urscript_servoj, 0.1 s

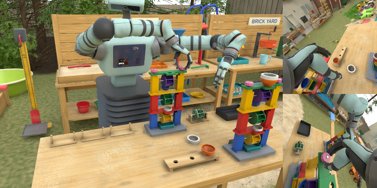R joints 120 23 -74 100 100 -78 82, 388 181 334, 0 0 -100, 64 77 0, 28, tips 2 19 103, 19 59 105, 3 60 105. L joints 71 82 -46 95 135 -75 17, 536 269 299, -18 -23 -95, -79 61 0, 68, tips 13 0 105, 18 -80 106, 4 -81 105. Torso joints 199. Base. Camera 1275 -373 594, -87 34 -37, 36 93 1
servoj([2.0921, 0.4035, -1.2854, 1.7457, 1.7471, -1.3561, 1.4242]) # right
rq_move(166) # right
set_thumb([0.002, 0.019, 0.103]) # right
set_index([0.019, 0.059, 0.105]) # right
set_middle([0.003, 0.060, 0.105]) # right
servoj([1.2334, 1.4237, -0.8102, 1.6596, 2.3547, -1.3167, 0.2973]) # left
rq_move(41) # left
set_thumb([0.013, 0.000, 0.105]) # left
set_index([0.018, -0.080, 0.106]) # left
set_middle([0.004, -0.081, 0.105]) # left
set_torso([0.199])
set_base([0.000, 0.000, 0.0000])

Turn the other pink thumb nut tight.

servoj([2.0647, 0.4237, -1.2327, 1.7285, 1.7963, -1.3392, 1.2579]) # right
rq_move(129) # right
set_thumb([0.011, 0.013, 0.104]) # right
set_index([0.018, 0.067, 0.105]) # right
set_middle([0.003, 0.065, 0.105]) # right
servoj([1.2497, 1.3033, -0.8579, 1.6483, 2.1418, -1.2520, 0.3075]) # left
rq_move(35) # left
set_thumb([0.013, 0.002, 0.104]) # left
set_index([0.018, -0.080, 0.105]) # left
set_middle([0.004, -0.080, 0.105]) # left
set_base([0.000, 0.000, 0.0003])
